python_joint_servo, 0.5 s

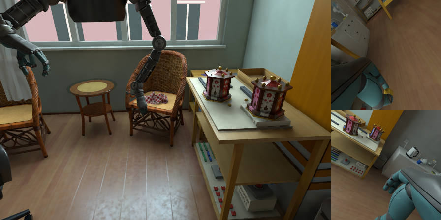R joints 35 49 -22 87 82 -80 -46, 571 -339 1145, 0 0 -100, 50 87 0, 63, tips 15 8 124, 23 86 125, 6 86 126, -10 40 66. L joints 15 27 -114 65 -32 -55 129, 156 205 621, -6 12 -99, -100 5 7, 5, tips 16 -33 124, 16 -60 125, 7 -45 63, -10 -43 56. Torso joints 552. Base. Camera 1456 -206 1375, -80 37 -47, 42 91 0
right.servo_j([0.618, 0.855, -0.390, 1.512, 1.432, -1.397, -0.810])
right.gripper.move(0.063)
right.move_thumb(0.015, 0.008, 0.124)
right.move_index(0.023, 0.086, 0.125)
right.move_middle(0.006, 0.086, 0.126)
right.move_ring(-0.010, 0.040, 0.066)
left.servo_j([0.269, 0.467, -1.992, 1.126, -0.558, -0.967, 2.250])
left.gripper.move(0.005)
left.move_thumb(0.016, -0.033, 0.124)
left.move_index(0.016, -0.060, 0.125)
left.move_middle(0.007, -0.045, 0.063)
left.move_ring(-0.010, -0.043, 0.056)
torso.move(0.552)
base.move(0.000, 0.000, 0.000)

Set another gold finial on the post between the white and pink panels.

right.servo_j([0.619, 0.855, -0.390, 1.512, 1.432, -1.398, -0.810])
left.servo_j([0.232, 0.569, -1.732, 1.251, -0.477, -0.983, 2.139])
left.gripper.move(0.000)
left.move_thumb(0.016, -0.047, 0.119)
left.move_index(0.017, -0.048, 0.121)
left.move_middle(0.006, -0.045, 0.063)
left.move_ring(-0.010, -0.042, 0.056)
